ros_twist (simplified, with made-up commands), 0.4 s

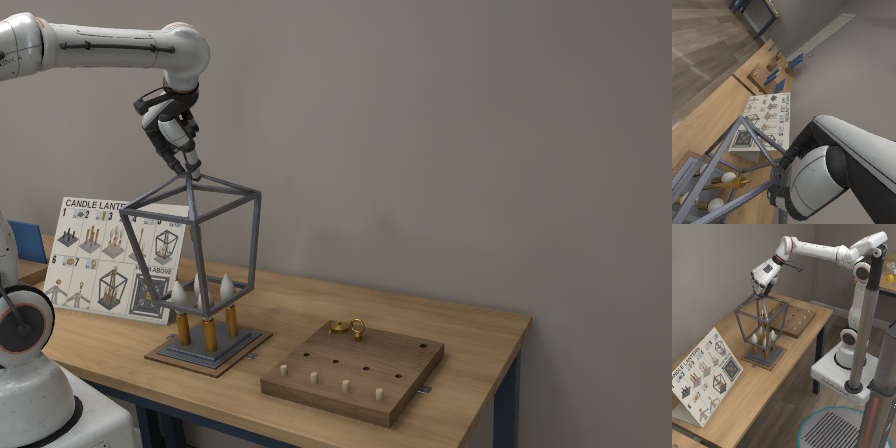R 528 177 383, 33 2 -94, 1 100 2, 18, tips 23 37 176, 22 89 178, 9 64 89, -14 61 79, -31 59 72. Base. Camera -231 -965 680, 69 65 -31, 67 -74 -6

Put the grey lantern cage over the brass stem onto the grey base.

twist: {linear: {x: 0.000, y: 0.001, z: -0.127}, angular: {x: 0.00, y: 0.00, z: 0.00}}
gripper: {position: 0.003}
thumb: {thumb_x: 0.000, thumb_y: 0.000, thumb_z: 0.000}
index: {index_x: 0.000, index_y: 0.000, index_z: 0.000}
middle: {middle_x: 0.000, middle_y: 0.000, middle_z: 0.000}
ring: {ring_x: 0.000, ring_y: 0.000, ring_z: 0.000}
little: {little_x: 0.000, little_y: 0.000, little_z: 0.000}
cmd_vel: {linear: {x: 0.000, y: 0.000}, angular: {z: 0.000}}
